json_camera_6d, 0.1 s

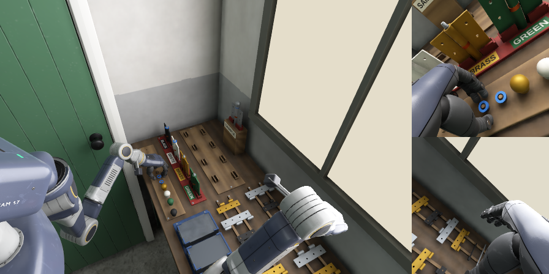R 256 234 611, 0 75 66, 83 -36 42, 96, tips 15 -12 123, 21 106 124, 4 106 125, -13 107 122, -28 104 102. L -214 176 1125, 3 74 67, -87 35 -34, 26, tips 15 -26 124, 24 -68 126, 6 -67 125, -10 -41 66, -21 -39 60. Base. Camera 1749, 0 -75 -66
{"right": {"position": [0.256, 0.234, 0.611], "rotation": [-0.553, -0.548, 0.628, 0.833, -0.363, 0.417], "gripper": 0.096, "thumb": [0.015, -0.012, 0.123], "index": [0.021, 0.106, 0.124], "middle": [0.004, 0.106, 0.125], "ring": [-0.013, 0.107, 0.122], "little": [-0.028, 0.104, 0.102]}, "left": {"position": [-0.214, 0.176, 1.125], "rotation": [0.486, 0.574, -0.658, -0.873, 0.347, -0.342], "gripper": 0.026, "thumb": [0.015, -0.026, 0.124], "index": [0.024, -0.068, 0.126], "middle": [0.006, -0.067, 0.125], "ring": [-0.010, -0.041, 0.066], "little": [-0.021, -0.039, 0.060]}, "base": [0.000, 0.000, 0.000]}

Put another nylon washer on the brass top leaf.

{"right": {"position": [0.256, 0.234, 0.611], "rotation": [-0.553, -0.548, 0.627, 0.833, -0.364, 0.417], "gripper": 0.096, "thumb": [0.015, -0.012, 0.123], "index": [0.021, 0.106, 0.124], "middle": [0.004, 0.106, 0.125], "ring": [-0.013, 0.107, 0.122], "little": [-0.028, 0.104, 0.102]}, "left": {"position": [-0.214, 0.176, 1.125], "rotation": [0.486, 0.575, -0.658, -0.873, 0.347, -0.342], "gripper": 0.016, "thumb": [0.015, -0.032, 0.124], "index": [0.024, -0.062, 0.126], "middle": [0.006, -0.062, 0.125], "ring": [-0.010, -0.041, 0.065], "little": [-0.021, -0.039, 0.060]}, "base": [0.000, 0.000, 0.000]}
